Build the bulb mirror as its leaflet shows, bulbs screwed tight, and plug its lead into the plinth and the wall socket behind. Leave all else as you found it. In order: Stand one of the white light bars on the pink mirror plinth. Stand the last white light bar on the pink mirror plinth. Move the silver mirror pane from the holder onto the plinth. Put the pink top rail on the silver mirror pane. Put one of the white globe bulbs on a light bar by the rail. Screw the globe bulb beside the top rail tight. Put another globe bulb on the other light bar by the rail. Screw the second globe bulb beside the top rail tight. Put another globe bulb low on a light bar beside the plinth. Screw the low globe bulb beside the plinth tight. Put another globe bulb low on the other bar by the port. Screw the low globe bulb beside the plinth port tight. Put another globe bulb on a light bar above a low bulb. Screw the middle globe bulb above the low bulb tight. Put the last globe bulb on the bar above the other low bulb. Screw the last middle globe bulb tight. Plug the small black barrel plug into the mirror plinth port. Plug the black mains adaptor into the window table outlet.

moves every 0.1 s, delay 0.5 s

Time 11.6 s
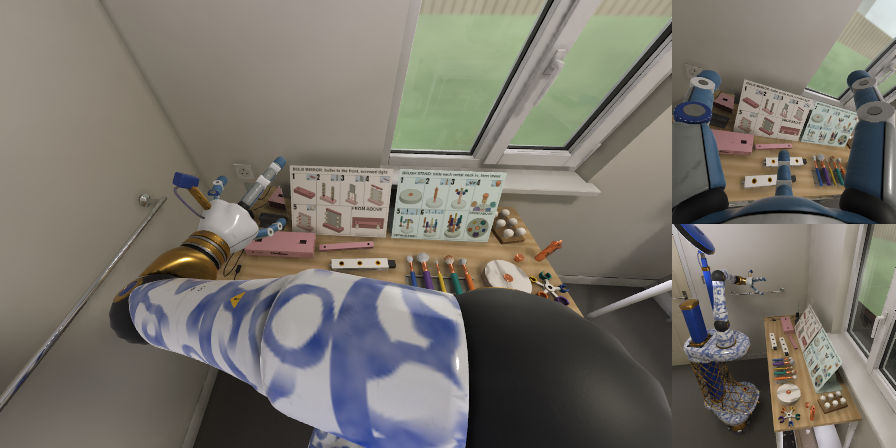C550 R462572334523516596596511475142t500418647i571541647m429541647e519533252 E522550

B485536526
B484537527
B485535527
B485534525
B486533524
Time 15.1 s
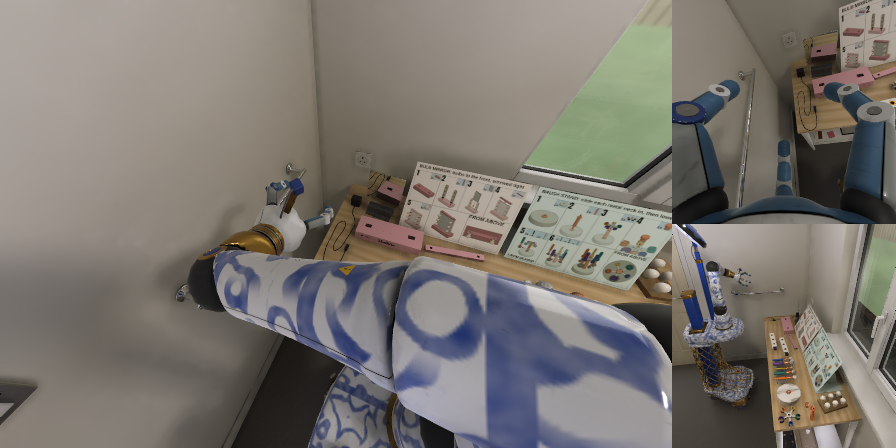C550 R482588335522547585547572448099t500439647i548528647m452528647e535530249 E522550

R538528504493524525500t500502499
R540529503493525524500
R539530503493525522500t500503500
R540530504493526521500
R541531504494528520500
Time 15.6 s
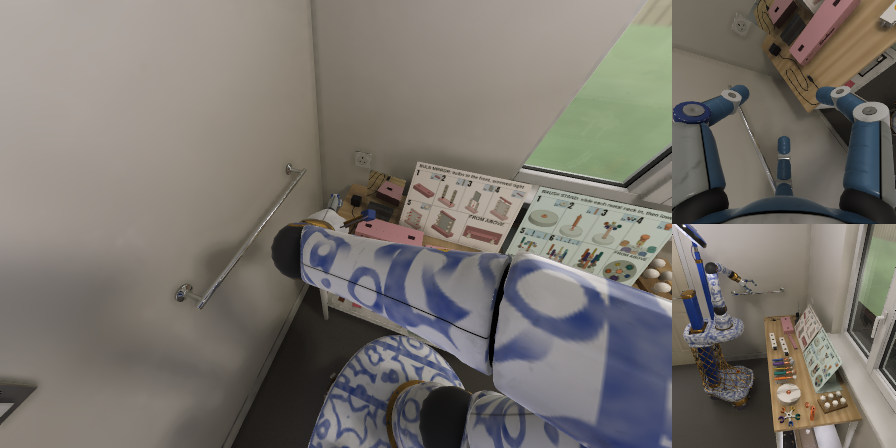C550 R501604336519569570483573434078t500449647i539522646m461522646e546529245 E522550

R541531503494529518500
R541531503494529517500
R542532504495530517500
R542532504496530515500
R541532504496531514500
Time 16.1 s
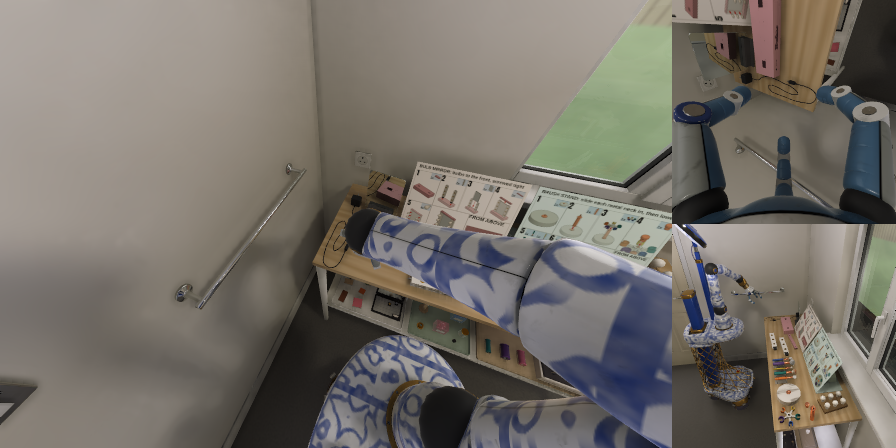C550 R524621338515584552425544450083t500451647i543524647m457524647e550529243 E522550

R541532504497532513500
R542532503499533512500e487508538
R542532503501533511500e494510538
R540531503502532510500
R539530502502533510500
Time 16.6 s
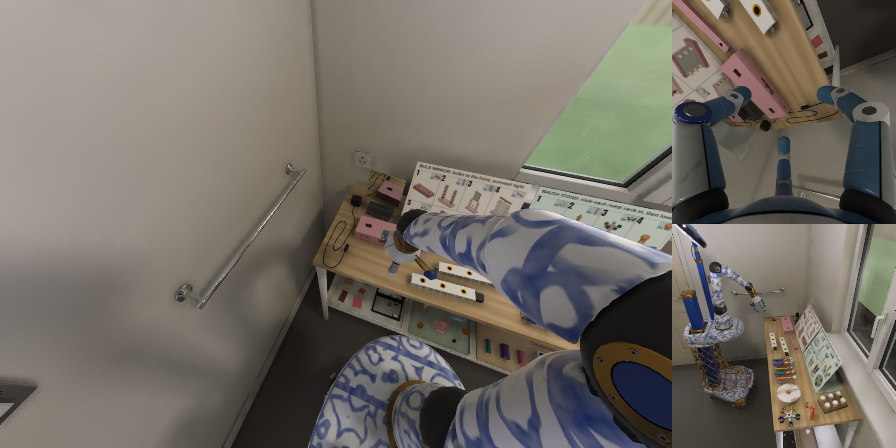C550 R546640339511593536401512500083t500451647i543524647m457524647e544529253 E522550

R537529502502534510500
R534527502501533509500
R533526503500533509500
R532525503499533508500
R530524503498533508500e506523533
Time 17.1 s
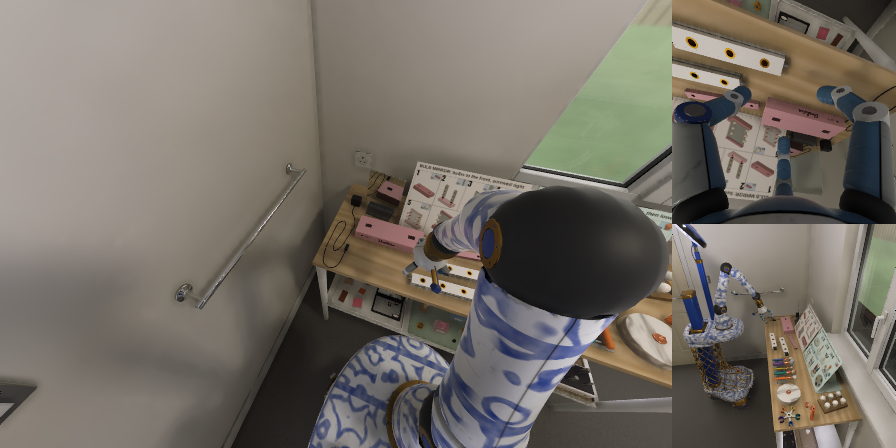C550 R569658341510595529420491559083t500451647i543524647m457524647e540534274 E522550

R526521502497531507500
R523518502496528506500
R519514502497524505500
R516512502497521505500
R513509501497516504500
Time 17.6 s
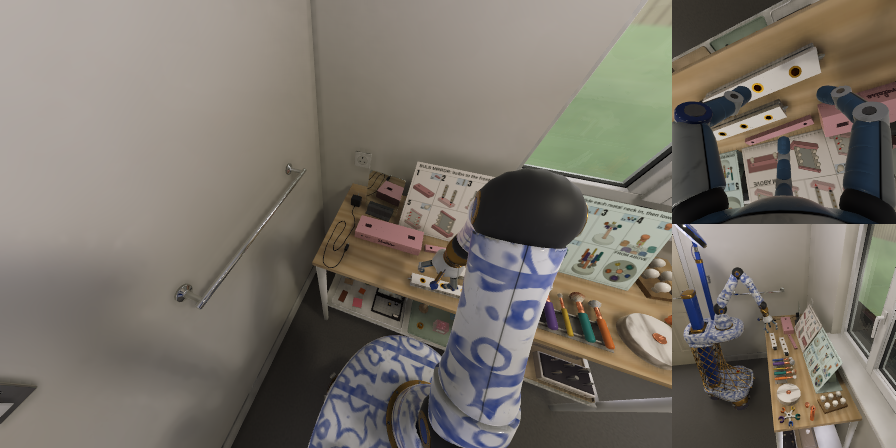C550 R588673342510597521474482595083t500451647i543524647m457524647e550544292 E522550

R509507500498512502500
R505504500499507501500
hold
hold
hold
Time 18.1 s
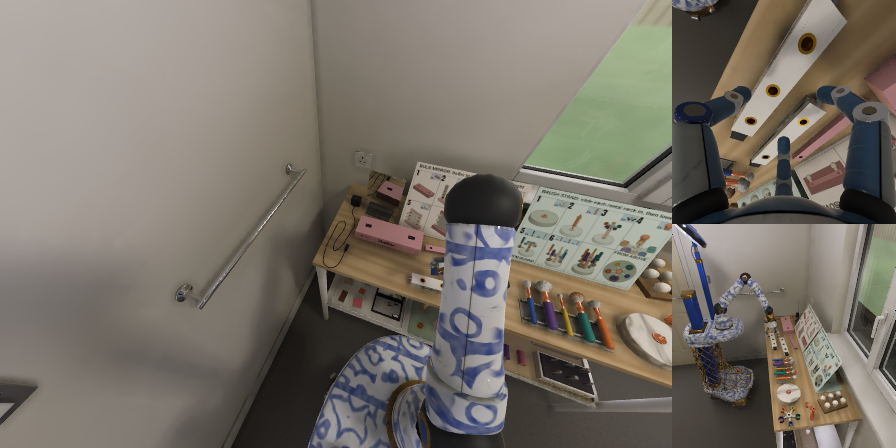C550 R599682343506599511523488597083t500451647i543524647m457524647e551557307 E522550

R498508497
R498517495
R499522496
R500522499
R500518500
R500512500
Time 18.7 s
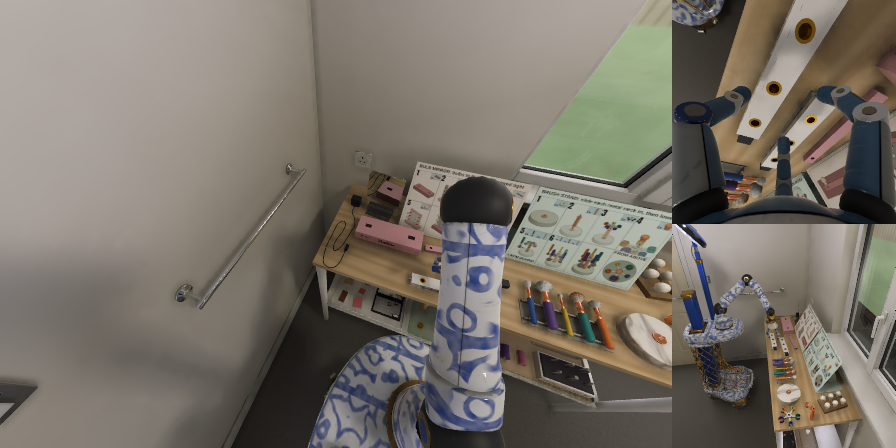C550 R601683343505599509532490594083t500451647i543524647m457524647e551560310 E522550

R500506499
hold
hold
hold
Rt500503500i497499500m503499500
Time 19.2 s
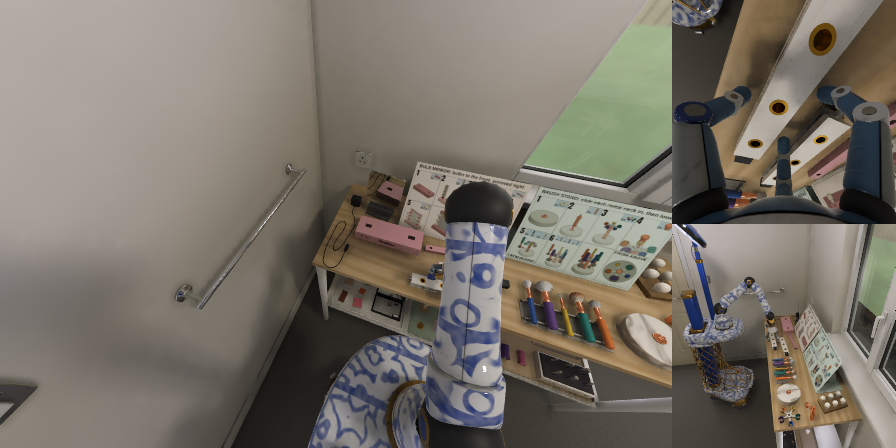C550 R600694342505600509531490594083t500451647i543524647m457524647e556565313 E522550

Rt500508500i493496500m507496500
Rt500512500i490494500m510494500
Rt500512500i490494500m510494500
Rt500513500i489494500m511494500
Rt500503500i489494500m511494500
Rt500511497i488493496m512492496
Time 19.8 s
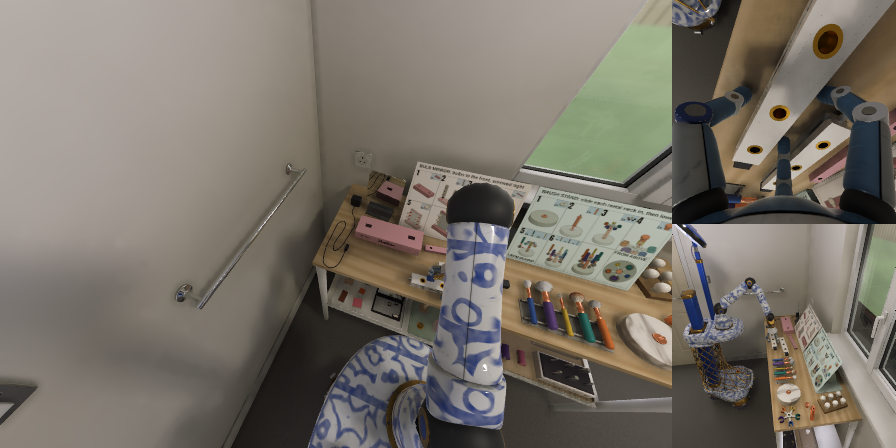C550 R600696341505599509531490594082t500451647i543524647m457524647e557566313 E522550

Rt500522491i477485488m523484488
R500499500t500531486i469480480m531480480
R500493500i474481483m527481483
R500486500t500534485i479480486m521480485e491491495
R499478500t500533486i489480491m511480491e488488493
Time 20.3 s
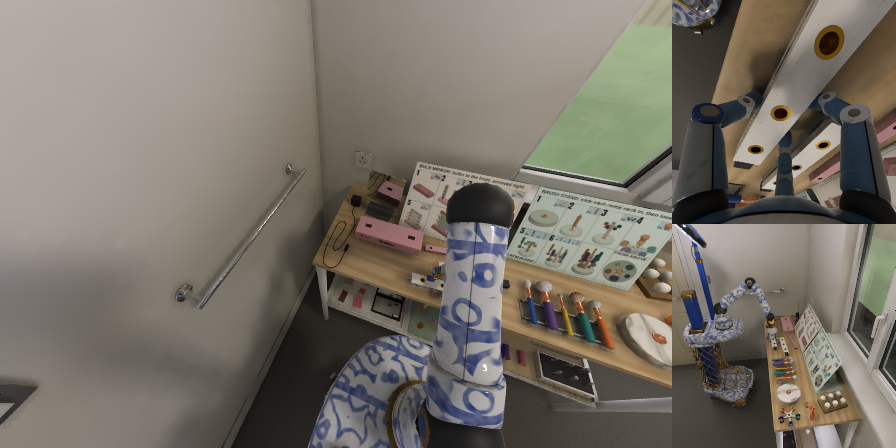C550 R600696341505599509531490594053t500463648i528518648m472518648e557566313 E522550

R500472501i493479492m507479492e487485490
R500473500e488486490
R500478499500500500500i494478491m507478491e490489492
R500487500t500534485i494477491m506477491
hold
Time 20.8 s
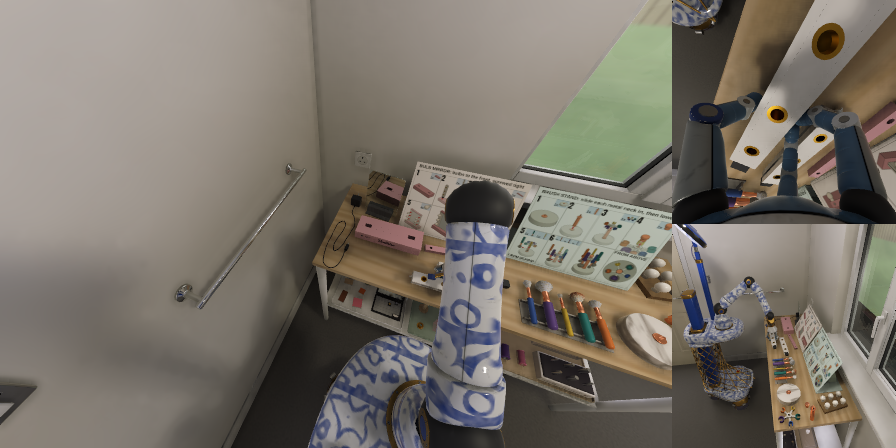C550 R600691341505599509531490594031t500465647i508516640m492516640e555564312 E522550

Ri495477492m505477492
hold
R500498500501500499500i497476493m503476493
R496494504504504496500
R491489508508509494500
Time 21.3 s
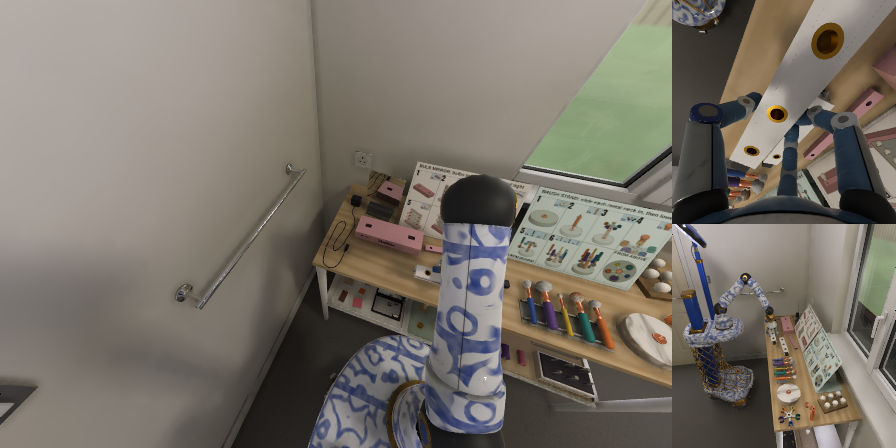C550 R600681341505599509531490594031t500465647i508516640m492516640e550558308 E522550

R484484513511514492500t500535484i498476492m502476492
R480479518514518491500i499476492m501476492
R475476524516520493500
R471476528517520495500i500475493m500475493
R471479529519519497500
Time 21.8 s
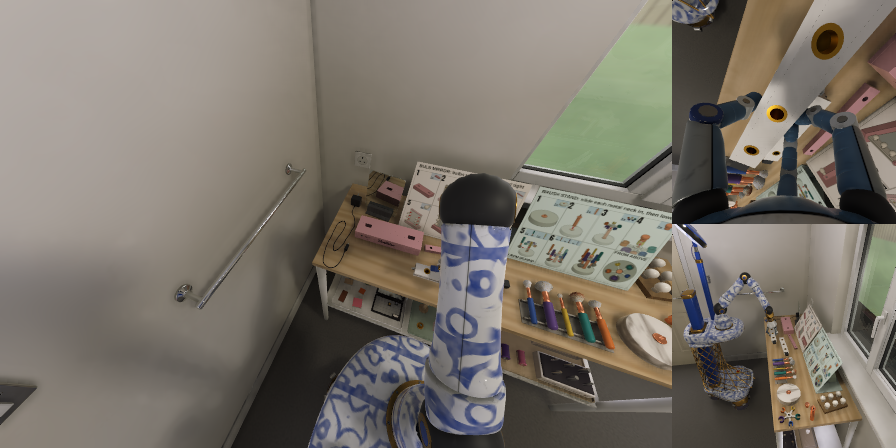C550 R599680342508599512533486593031t500464647i508516641m492515641e549556306 E522550

R471483527521517499500i502475494m499475494
R473484525523516501500e537484484
R474482527524513503500i503475494m498475494
R471482530525511504500
R469484530526510506500
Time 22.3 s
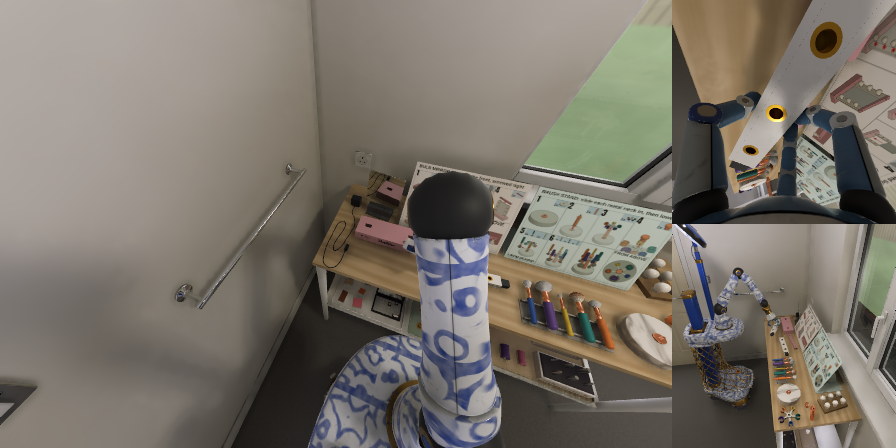C550 R587667356530590533560455566031t500463647i508514641m491514641e533549298 E522550

R470487529527508507500
R471489529527507508500
R471491530527505509500
R471493529526504510500
R472494529526503512500
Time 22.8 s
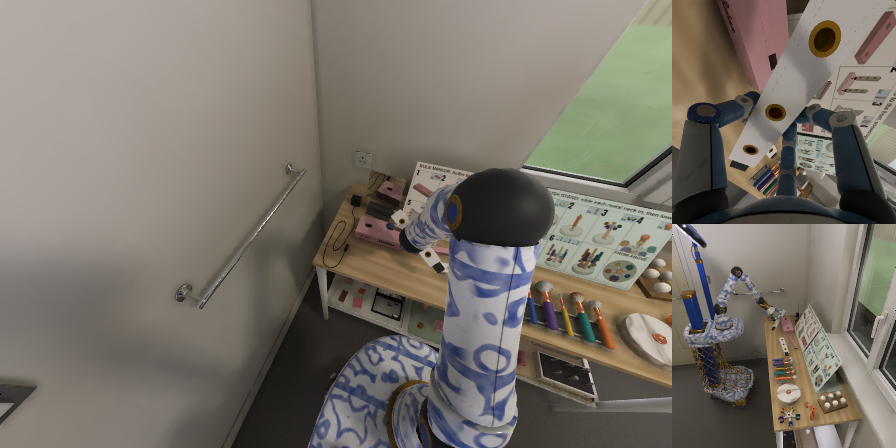C550 R573659370539572557574439527031t500463647i509514641m491513642e543544293 E522550

R473496529526501512500
R474499527524499513500
R475501526523498514500
R479503522520498513500
R482505519517497512500
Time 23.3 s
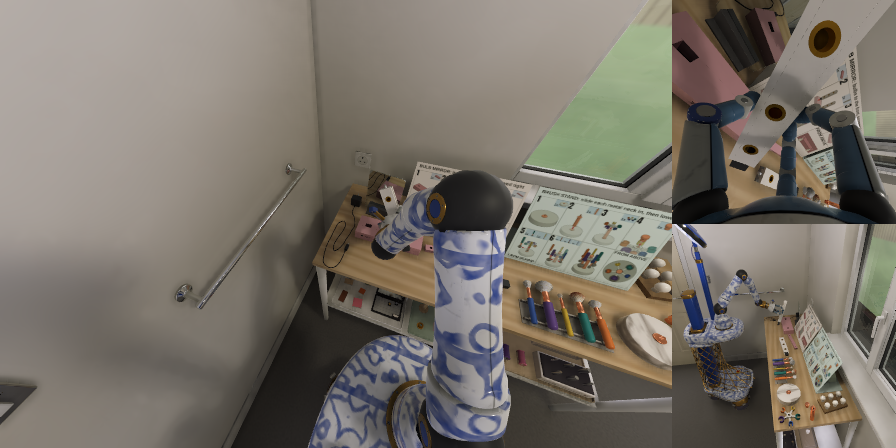C550 R556652389539541582586451483031t500462647i509513641m491513642e542552302 E522550

R488505514513496510500
R491504510510496508500
R495503506506498504500
R499501502502499501500
hold
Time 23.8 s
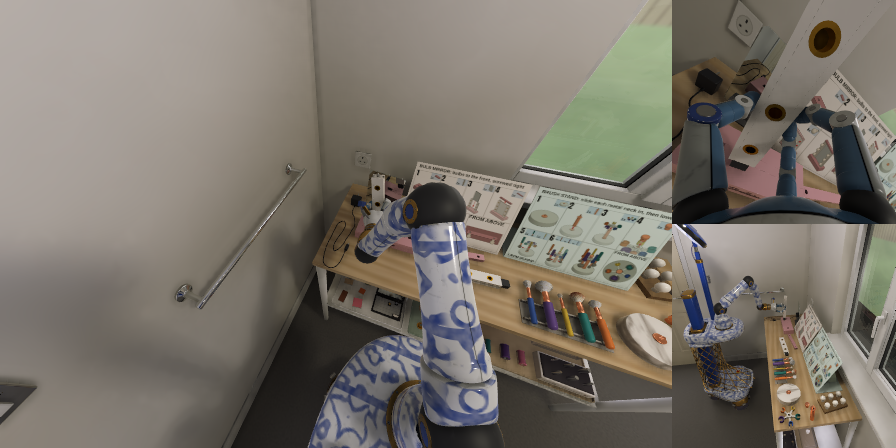C550 R542650403532512594594485470031t500462647i509514641m491513642e540568315 E522550

hold
R500503499500501501500
R499505498500503501500
R499503498500502501500
hold
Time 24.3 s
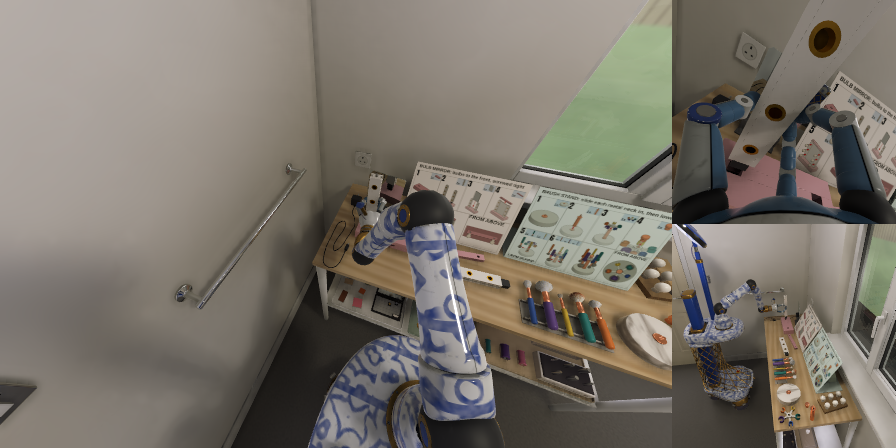C550 R539652407528503596596498472031t500462647i509514641m491513642e540576320 E522550

hold
Rt500538483i503476494m497476494
R500500500
R500502500
R499504500501501500500
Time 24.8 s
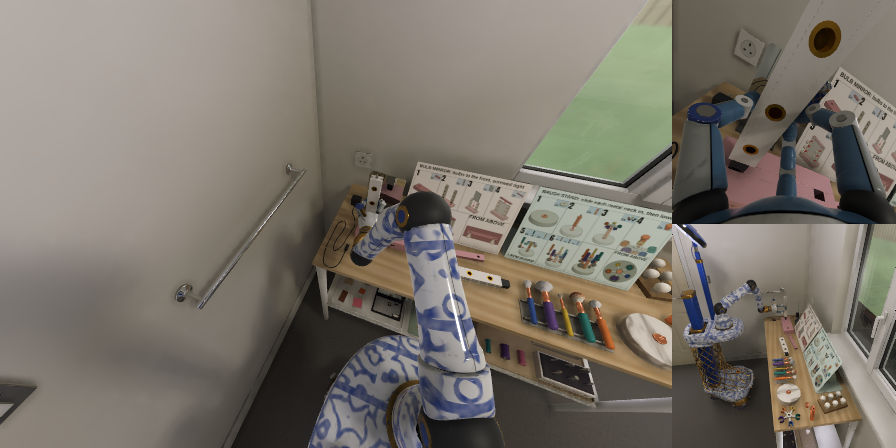C550 R538653407530503595595499470031t500462647i509514641m491513642e539577320 E522550

R499504500
R499504500
R500505500
R500506500
R500505500
R500505499
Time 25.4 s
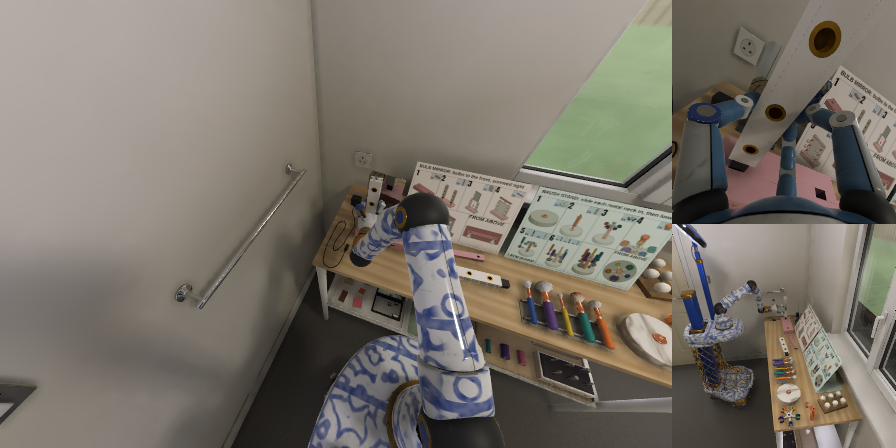C550 R538654407530503595595499470031t500463647i509514641m491513642e539578321 E522550

R500505499
R500505500
R500505500
R500505500
R500505500
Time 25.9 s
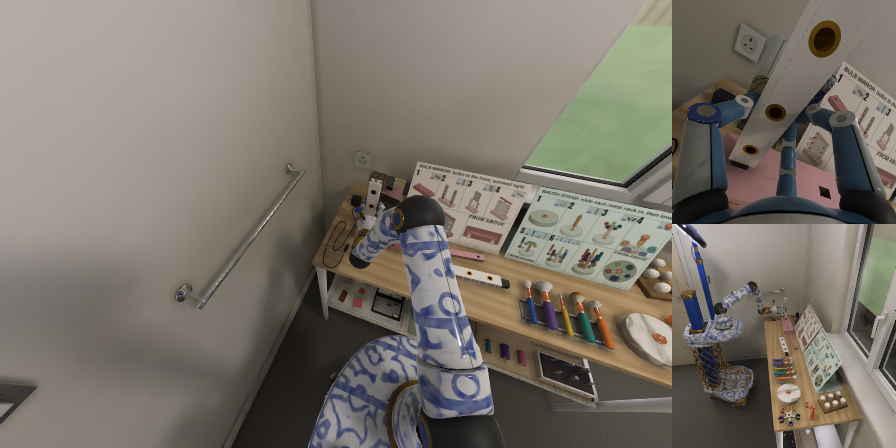C550 R538658407531503595595499469031t500463647i509514641m491514642e539581322 E522550

R500505500
R500505500
R500505500
R500505500
R500506499
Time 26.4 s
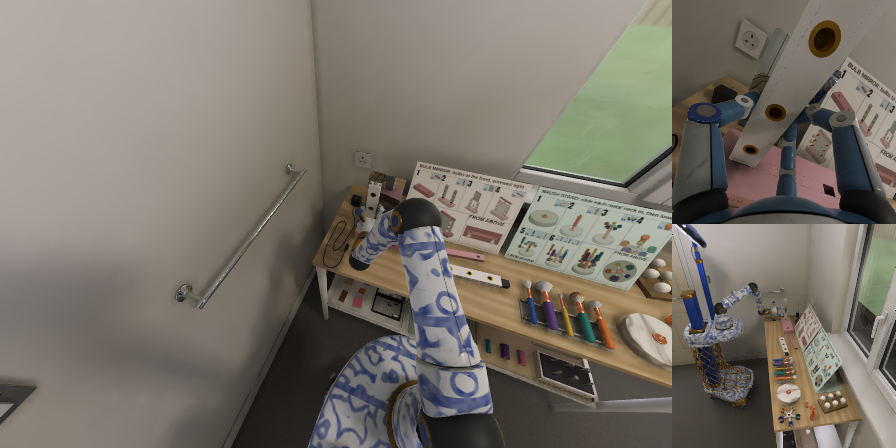C550 R538660407531503595595499469031t500463647i509514641m491514642e538584323 E522550

R500508500
R500500500t500536485i485484487m514484487
hold
hold
Ri488481488m511481488
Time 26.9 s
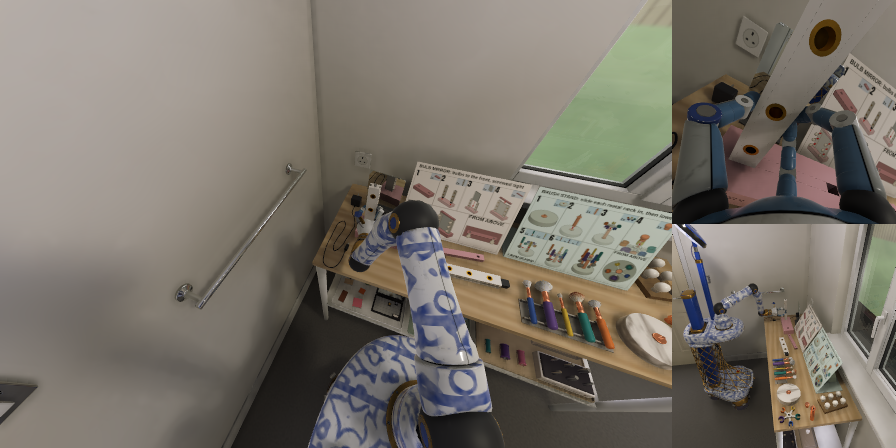C550 R538663407531502595595500469031t500463647i510514641m491514642e538586324 E522550

hold
hold
R500500500500500500500
hold
Ri490480489
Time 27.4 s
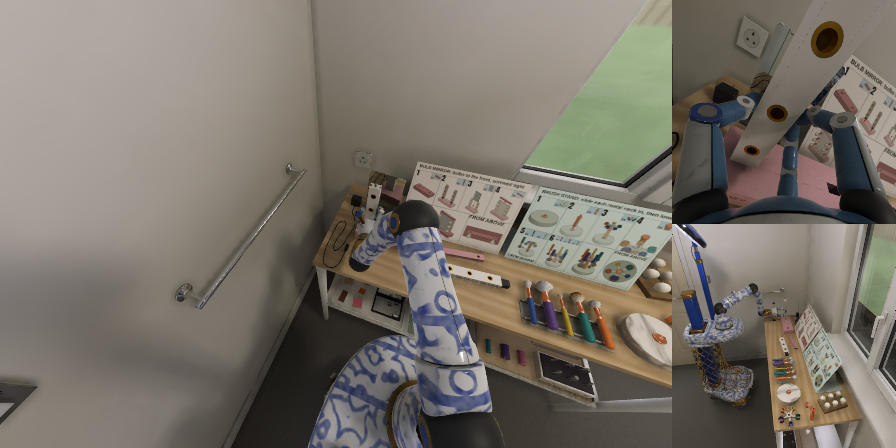C550 R538663407530502595595500470030t500464647i507515640m493515640e538586324 E522550

hold
R500499500500500500500
hold
Ri490479489m510480488
hold
R500500500t500528489i490484491m510484490
R500500499t500511497i496494497m504494497
R501500499499500499500t500499500i501500500m500500501
R501501499t500499500i501501500m499501500
Rt500499500i502501500m498501500
Rt500499500i502501500
Rt500496499i507502501m493502501
Rt500490499i520506504m479506504
Rt500485499i527507505m472508505
Rt500491500i523506504m476506504
Rt500498500i514503502m485503502
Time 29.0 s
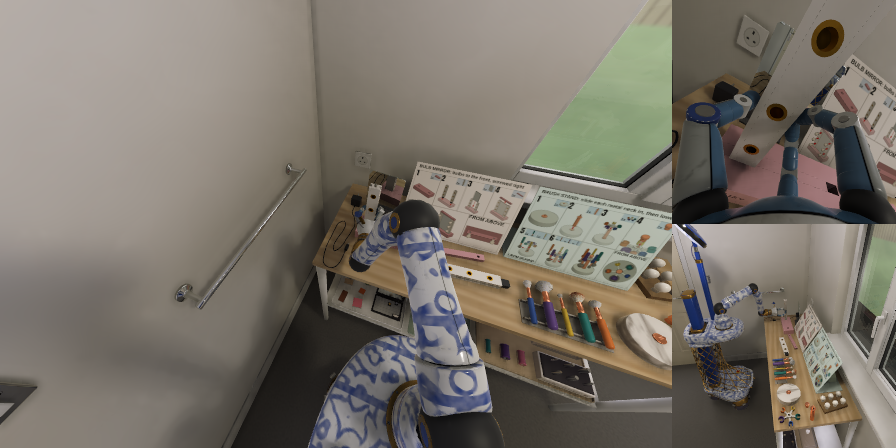C550 R538663407530503595595499470035t500461647i509517641m492517641e538586324 E522550

Rt500503501i507501501
Rt500505500
Ri502500500m498500500
Rt500502500
R500499499i501500500
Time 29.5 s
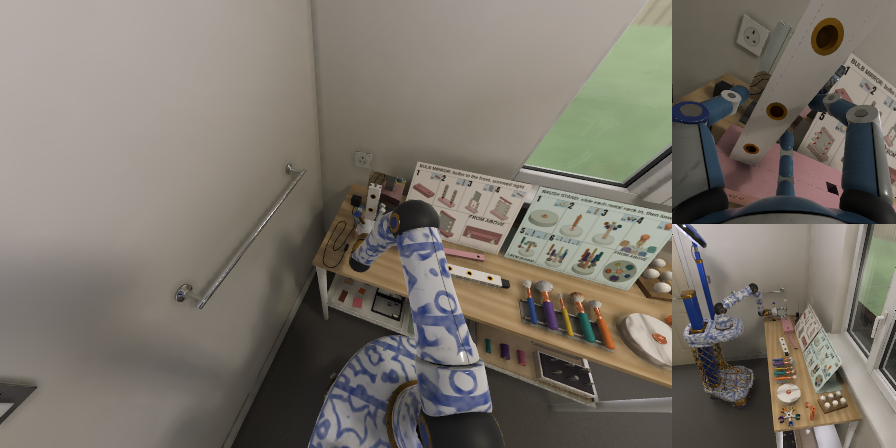C550 R538663407530503595595499470074t500447646i534523646m466523646e538586324 E522550

hold
hold
hold
R496500488t500498500i502501500m498501500
R493499476499500500500
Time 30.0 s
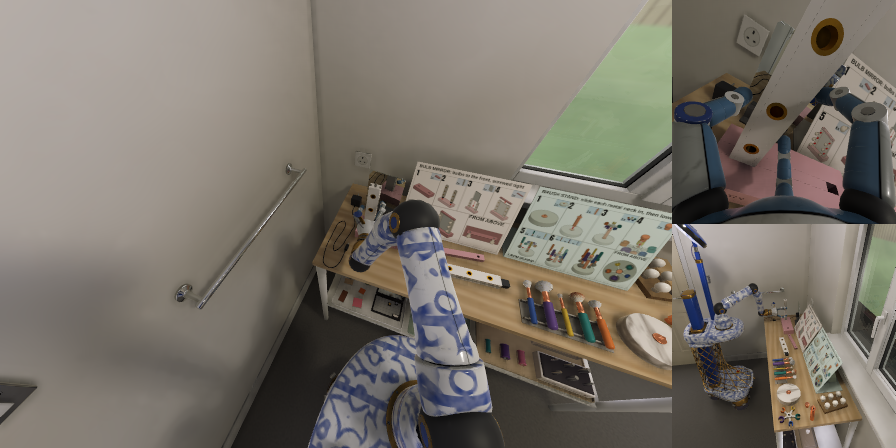C550 R538663407530503595595499470079t500452646i541524647m459524647e538586324 E522550

R502500472494500495500
R516502472487500489500
R533502475480498485500
R545503477474496483500
R553504477470495483500
R556503477470493484500
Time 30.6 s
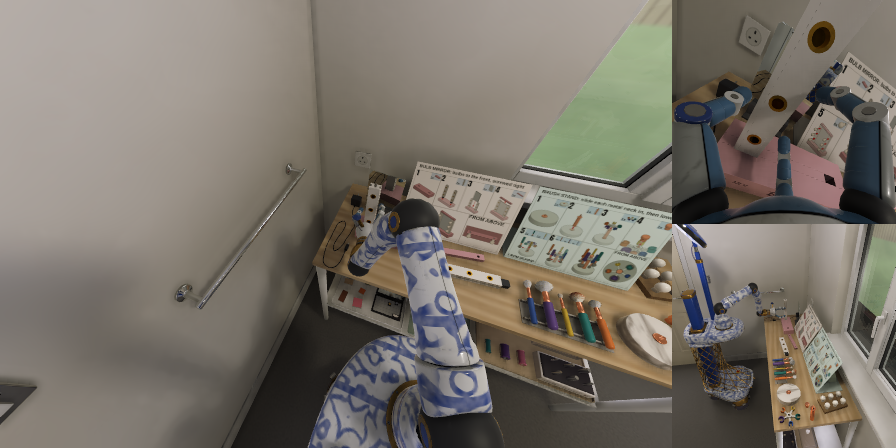C550 R536663401530504595595499470082t500451647i542524647m458524647e537584323 E522550

R557503476469491486500
R557504476469489488500
R557504477469487490500
R558505476469486492500
R557507477470485494500
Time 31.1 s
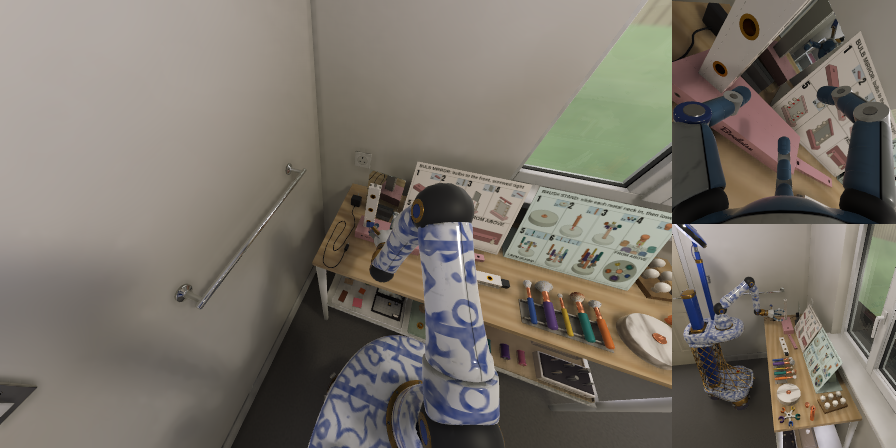C550 R555665387529533590592463483083t500450647i543525647m457525646e545566314 E522550

R556509478471483494500
R557511477472481495500
R556512477474480497500
R552514479478480497500
R544516482483481497500
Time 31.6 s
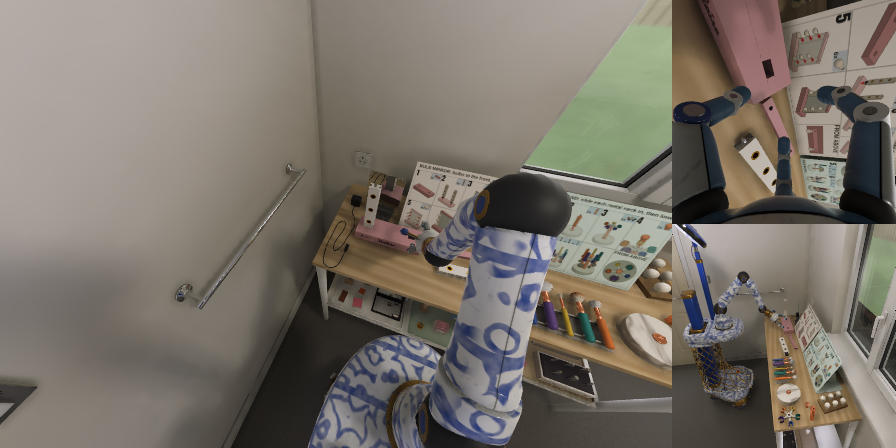C550 R586669373523572566579447531083t500450647i543525647m457525646e560551299 E522550

R533516487485483499500
R525514490486485501500
R518511493488488502500
R511508496491492502500
R506505498495496501500
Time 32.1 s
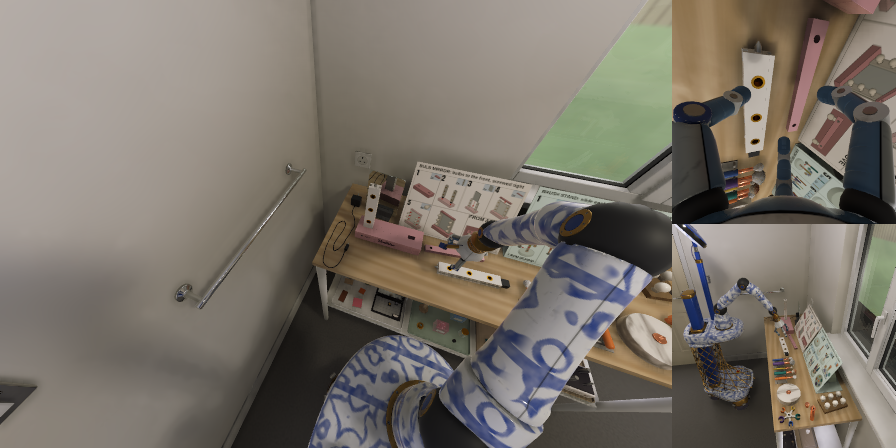C550 R613675361514593533557465574083t500450647i543525647m457525646e587557291 E522550

hold
hold
hold
R501508501
R503517502500499500500
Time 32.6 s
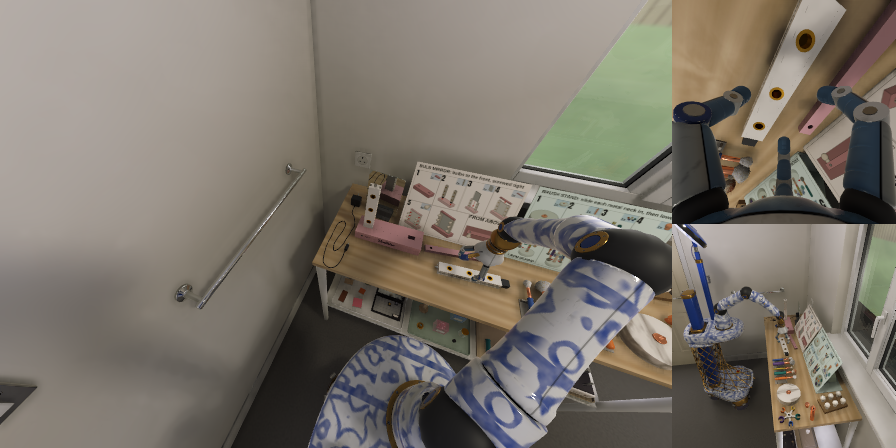C550 R629683354507599509531489594083t500450647i543525647m457525646e599569291 E522550

R502521502
R500520501
R500517500
R500512500
R500506500
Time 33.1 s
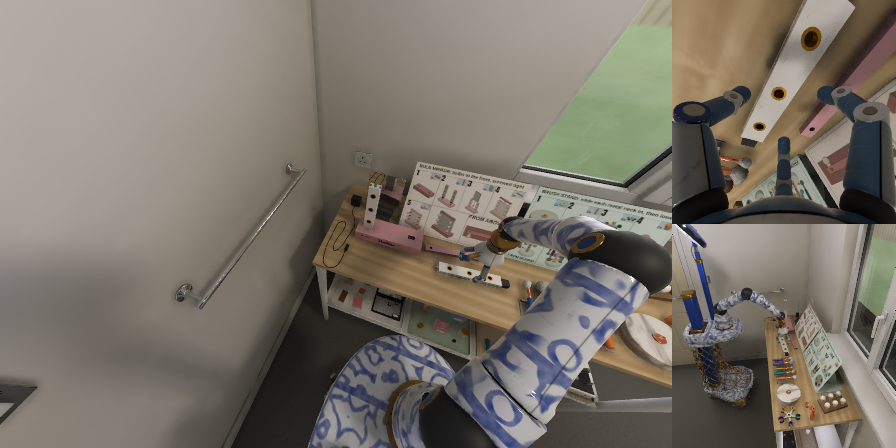C550 R630685354506599508530490595083t500450647i543525647m457525646e600571292 E522550

hold
hold
Rt500503500i498499500m502499500
Rt500508500i493496500m507496500
Rt500512500i490494500m510494500
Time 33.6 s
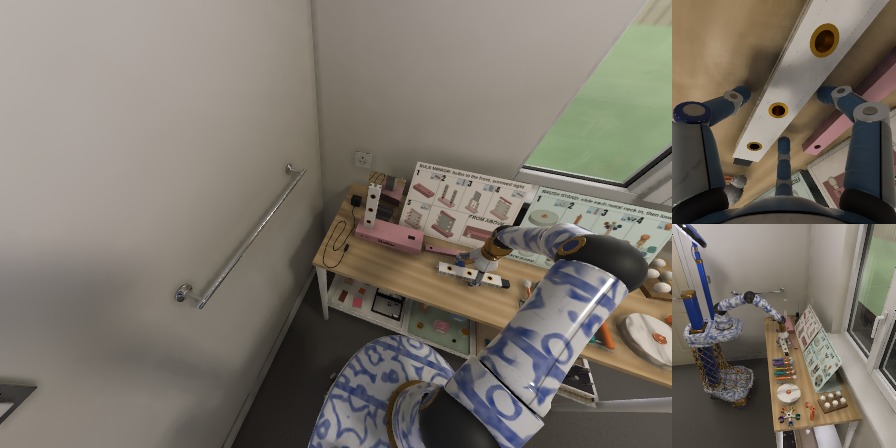C550 R630695354506599508530491595083t500450647i543525647m457525646e602577295 E522550

Rt500512500i490494500m510494500
Rt500512500i490494500m510494500
Rt500499500i489494500m510494500
Rt500506498i494496498m506496498
Rt500518493i483489492m517488492
Rt500531488i474483485m527483485
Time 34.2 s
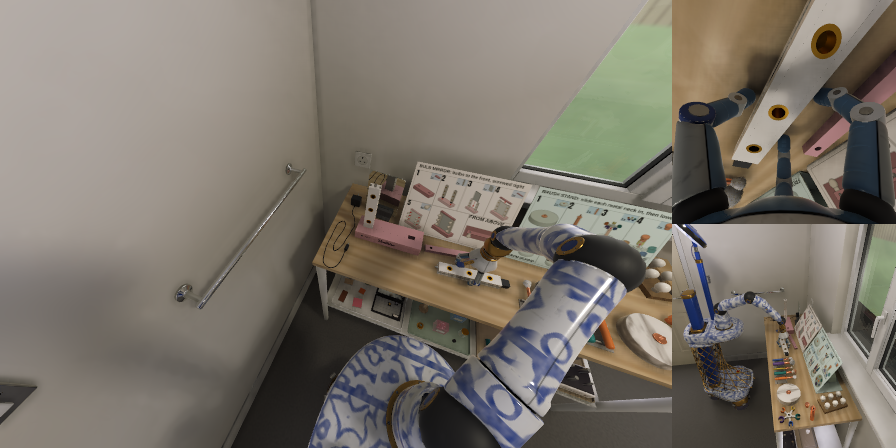C550 R630695354506599508529490595070t500458647i537522647m463522647e602578295 E522550

Rt500532487i474481484m527481484
R500499500t500533486i476481485m524481485
R500493500t500533486i484480489m515481489
R500485500t500532487i485482488m515481488
R499478499i487482489m513482489
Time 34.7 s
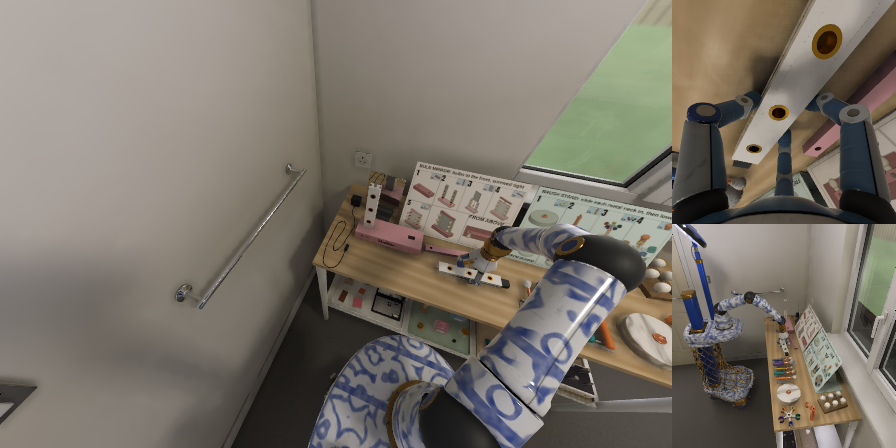C550 R630695354506599508529491595049t500463646i525517645m474517645e602578295 E522550

R499472500
R500473500
R501478500i488481489m512481489
R501487500
R500495500
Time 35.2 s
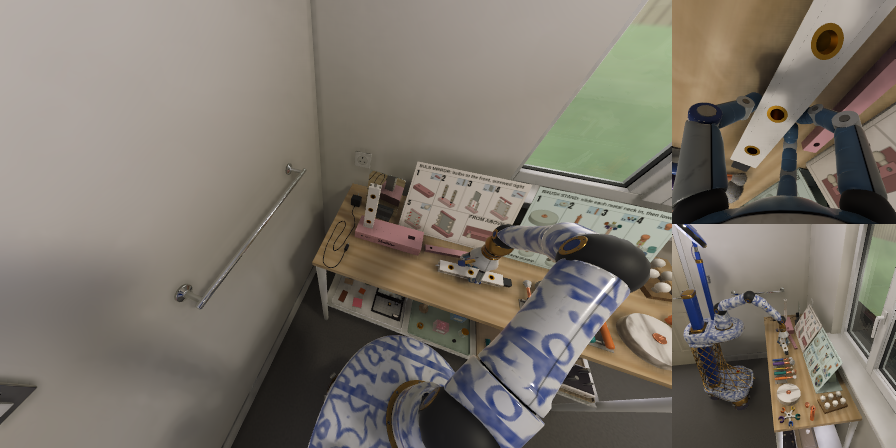C550 R630692354506599508529490595033t500465646i510516641m490516640e601576294 E522550

Ri489480490m511480490
hold
R499499500501501500500
R496497502505505498500
R492495504510509497500i489479489m511479489
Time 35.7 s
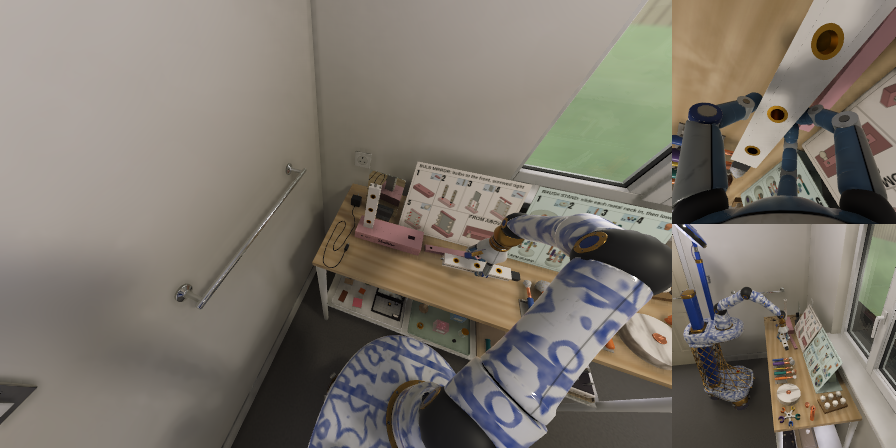C550 R630681354506599508529490595032t500465646i509516640m491516640e599569291 E522550

R487491507514514498500
R483487510517518500500
R478483513518520502500
R476480515519521504500i490479489m510479489
R475479516521519505500
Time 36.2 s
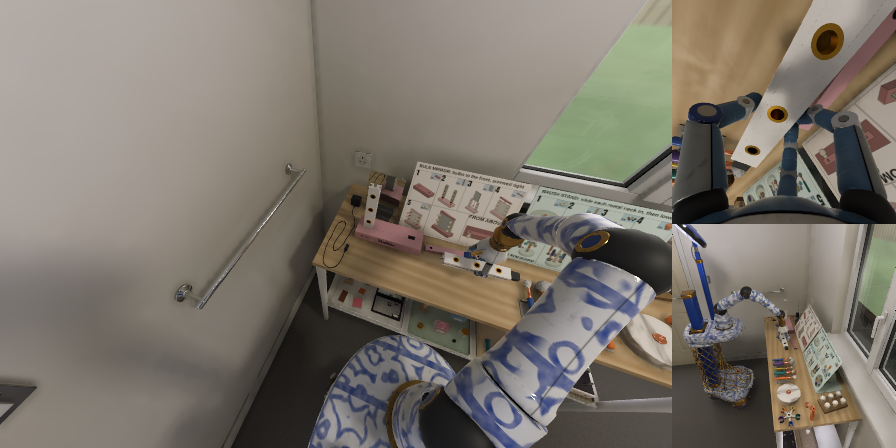C550 R629680355508599511533487594032t500465646i509516641m491516641e598567290 E522550

R475480516522517505500
R474481516523516505500
R475482516524515506500t500533486i491478489
R475482516525513507500
R475483516526512507500
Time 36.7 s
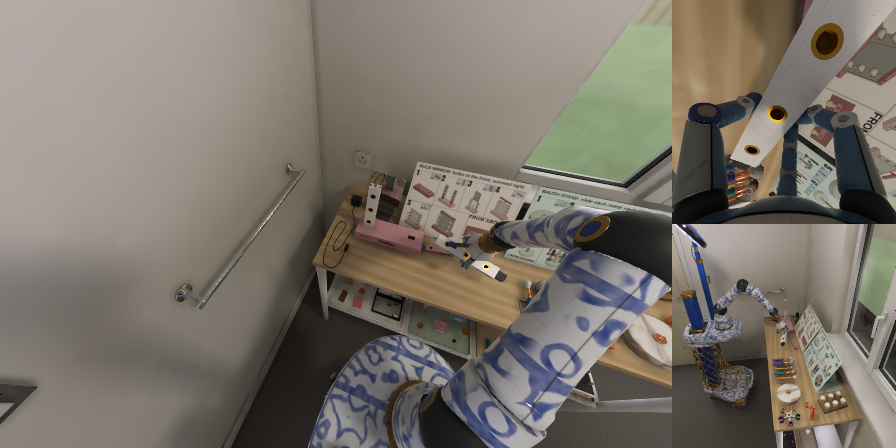C550 R620672362516591538562461568032t500464646i509516641m491516641e587555288 E522550

R475484517526511508500e500506509
R475485517526510510500i492478490m509479490e503511513
R475487517526509511500
R475489517526507512500
R476492516525506513500
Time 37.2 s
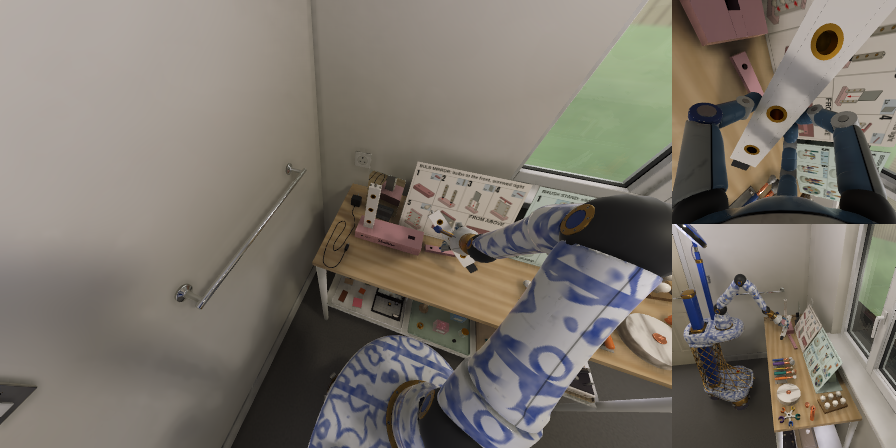C550 R606661372523569569582448525032t500464646i509515641m491515641e579549288 E522550

R478495515524505514500
R481498514522503514500
R484501511518501513500
R488503508514501510500i493477490m508479490
R492503506511501507500
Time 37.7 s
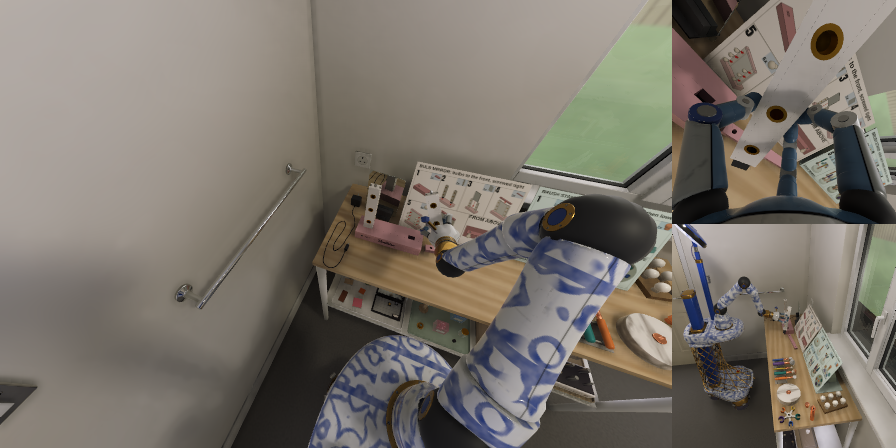C550 R594653381528538588591460488032t500464646i509515641m491515641e581556295 E522550

R495502503506500504500
hold
R501499500501499500500
R501499500i494477491m507479491
R500499500500500500500
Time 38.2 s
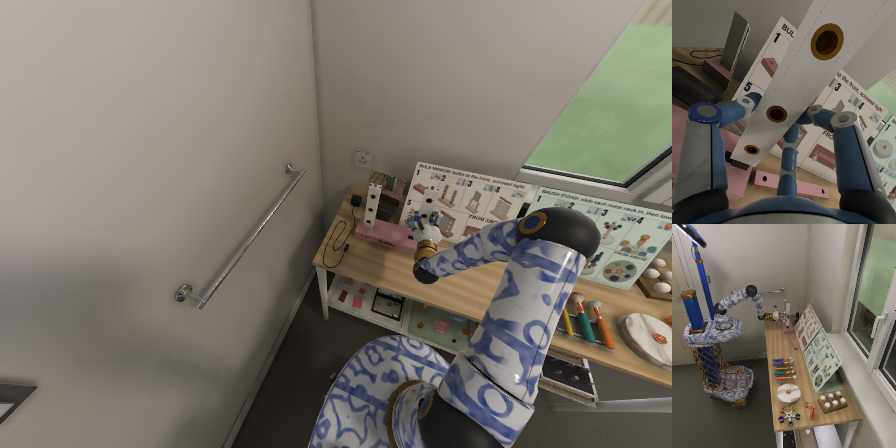C550 R583651388530510595595492471032t500464646i509515641m491515641e587572305 E522550

hold
hold
R500500500
R500502500
R500504500i495476491m506478491
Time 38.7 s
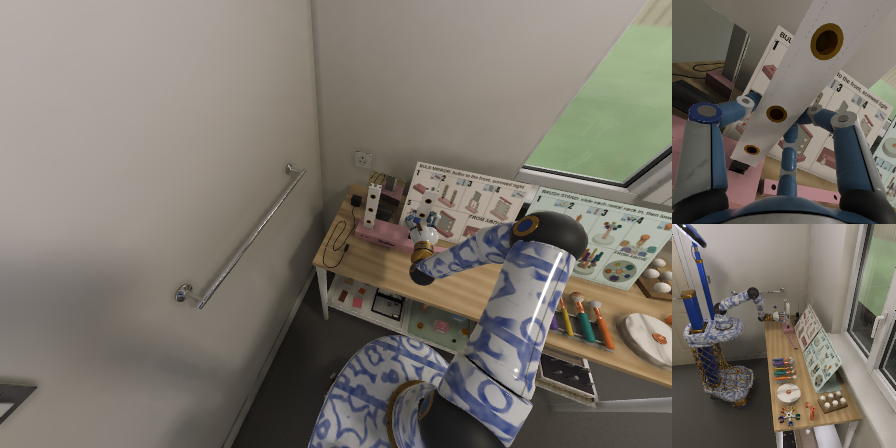C550 R582652390529503596596500471032t500464646i509515641m491515641e588576306 E522550

R500505500
R500505500499500500500
R500505500
R500505500
R500505500
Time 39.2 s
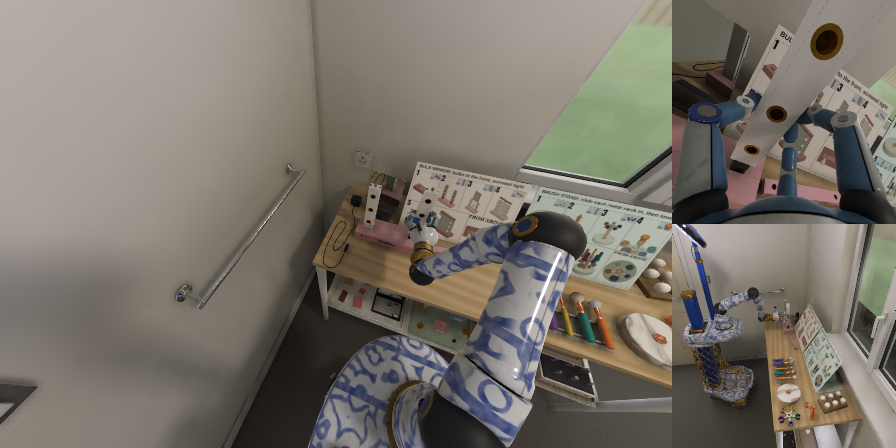C550 R582652390529504596596500471032t500464646i509515641m491515641e588576307 E522550

R500505499i496476492
R500505499
R500505500
R500505500
R500505500i497476492m505478492
